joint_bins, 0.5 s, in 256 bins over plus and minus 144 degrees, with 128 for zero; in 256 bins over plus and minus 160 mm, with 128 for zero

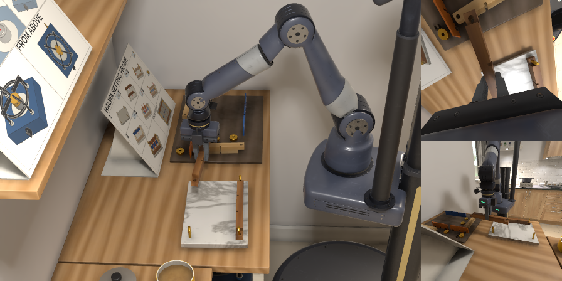R joints -23 35 86 -1 59 104, 483 180 967, 0 -1 -100, -99 -16 0, 19. Torso joints 521. Base. Camera -83 1519 2138, 29 -74 -61, -94 -34 -4

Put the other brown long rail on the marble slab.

117 133 120 128 131 134 1 128 128 128 128
